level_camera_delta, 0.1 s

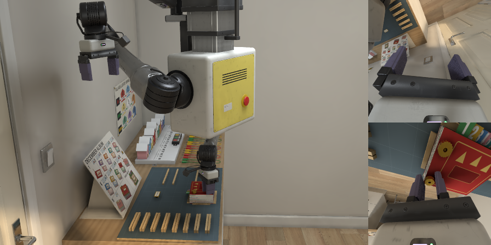R 81 782 1654, 0 100 0, -40 0 92, 26. L -258 184 1221, 3 100 -1, -62 1 -78, 94. Base. Camera 855, -1 27 96, 100 3 0

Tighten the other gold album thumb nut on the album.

R500501499500486500474 L500500500 B500500500
